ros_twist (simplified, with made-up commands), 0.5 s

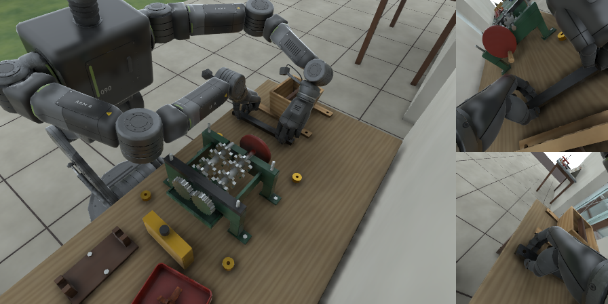R 366 287 796, -1 0 -100, -1 100 0, 18, tips 15 31 124, 24 64 125, 6 64 125, -10 41 63, -21 40 56. L 539 290 796, -1 0 -100, -1 100 0, 18, tips 15 -30 124, 24 -64 125, 6 -64 124, -10 -40 63, -21 -39 57. Base. Camera 781 -344 1455, -39 53 -76, 78 62 3

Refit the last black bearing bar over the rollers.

right_twist: {linear: {x: 0.001, y: -0.015, z: 0.183}, angular: {x: 0.00, y: 0.00, z: 0.00}}
right_gripper: {position: 0.003}
right_thumb: {thumb_x: 0.000, thumb_y: 0.000, thumb_z: 0.000}
right_index: {index_x: 0.000, index_y: 0.000, index_z: 0.000}
right_middle: {middle_x: 0.000, middle_y: 0.000, middle_z: 0.000}
right_ring: {ring_x: 0.000, ring_y: 0.002, ring_z: -0.008}
right_little: {little_x: -0.002, little_y: 0.001, little_z: -0.005}
left_twist: {linear: {x: 0.001, y: -0.016, z: 0.182}, angular: {x: 0.00, y: 0.00, z: 0.00}}
left_gripper: {position: 0.003}
left_thumb: {thumb_x: 0.000, thumb_y: -0.002, thumb_z: 0.000}
left_index: {index_x: 0.000, index_y: 0.002, index_z: -0.002}
left_middle: {middle_x: -0.001, middle_y: 0.002, middle_z: 0.000}
left_ring: {ring_x: 0.000, ring_y: -0.001, ring_z: -0.008}
left_little: {little_x: -0.001, little_y: 0.000, little_z: -0.003}
cmd_vel: {linear: {x: 0.000, y: 0.000}, angular: {z: 0.000}}
